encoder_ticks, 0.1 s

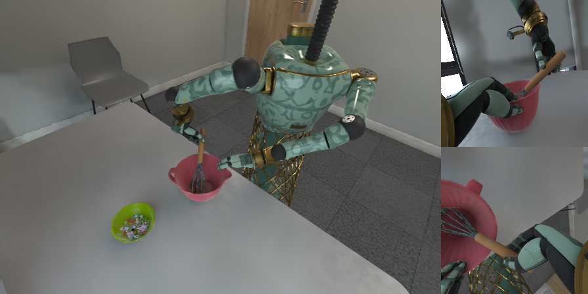R joints 121 9 -75 114 -133 68 -167, 188 -366 893, 8 71 -70, -53 -57 -63, 13, tips 13 26 104, 17 52 105, 3 52 105. L joints 82 -23 55 75 -42 21 -3, 252 -291 838, -31 -65 -69, -56 72 -42, 0, tips 12 -36 105, 16 -46 105, 3 -45 105. Torso joints 631. Camera 741 -319 1385, -73 3 -69, 2 100 3
3428,2148,1199,3347,534,2825,151,13,13,26,104,17,52,105,3,52,105,2979,1783,2674,2902,1568,2285,2014,0,12,-36,105,16,-46,105,3,-45,105,631

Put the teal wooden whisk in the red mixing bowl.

3428,2148,1199,3346,534,2826,151,0,13,36,101,17,45,103,3,48,104,2978,1783,2675,2901,1567,2284,2015,0,12,-55,96,16,-33,99,4,-38,102,631
